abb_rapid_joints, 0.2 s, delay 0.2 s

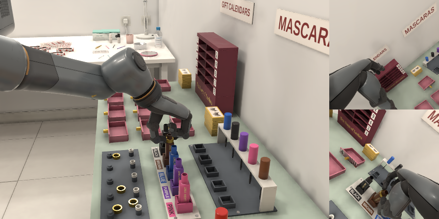R joints 35 75 -67 118 28 -44 64, 543 -225 64, 0 0 -100, 98 21 0, 9, tips 17 27 108, 25 61 109, 6 44 69, -13 41 62. L joints 67 61 -41 126 63 -98 70, 543 113 392, 0 0 -100, -100 0 0, 96, tips 17 13 122, 29 -106 123, 6 -107 125, -18 -107 121. Torso joints 713. Base. Camera 442 -925 448, 11 91 -39, 99 -12 0
T_ROB_R: MoveAbsJ [35.1,74.5,-66.7,117.9,28.0,-44.0,64.0], vmax, fine, tool0;
T_ROB_R: g_MoveTo 9.2;
T_ROB_R: Set_thumb [17.1,27.1,107.7];
T_ROB_R: Set_index [25.3,61.3,108.9];
T_ROB_R: Set_middle [5.6,44.2,69.1];
T_ROB_R: Set_ring [-13.3,41.2,61.8];
T_ROB_L: MoveAbsJ [67.0,61.5,-41.1,126.4,63.2,-98.3,69.8], vmax, fine, tool0;
T_ROB_L: g_MoveTo 96.0;
T_ROB_L: Set_thumb [16.9,12.7,122.0];
T_ROB_L: Set_index [29.1,-106.0,123.5];
T_ROB_L: Set_middle [5.6,-106.9,124.6];
T_ROB_L: Set_ring [-18.0,-107.0,121.0];
Set_torso [713.4];
Set_base [0.0,0.0,0.0];

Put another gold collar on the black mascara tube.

T_ROB_R: g_MoveTo 15.7;
T_ROB_R: Set_thumb [17.6,23.7,107.7];
T_ROB_R: Set_index [26.2,67.9,108.9];
T_ROB_R: Set_middle [5.6,44.2,73.7];
T_ROB_R: Set_ring [-13.3,40.2,65.4];
Set_base [-0.2,0.0,0.0];
